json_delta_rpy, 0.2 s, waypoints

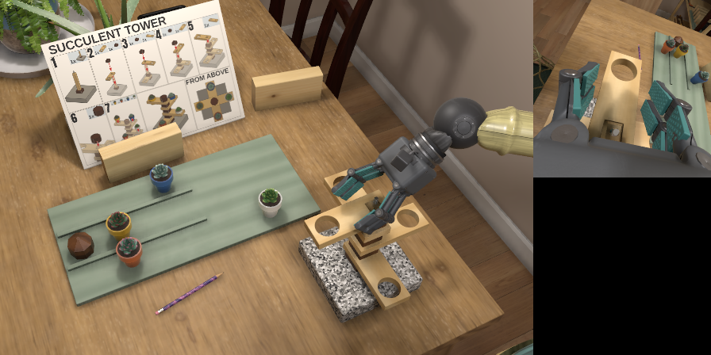R 594 -164 249, 3 77 -64, 100 -1 3, 70. Camera 94 272 1123, 56 -29 -78, -43 -90 2

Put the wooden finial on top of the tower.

{"arm": {"position": {"x": 2.2, "y": 3.3, "z": 22.7}, "rotation": {"roll": -0.5, "pitch": 0.0, "yaw": 0.0}}}
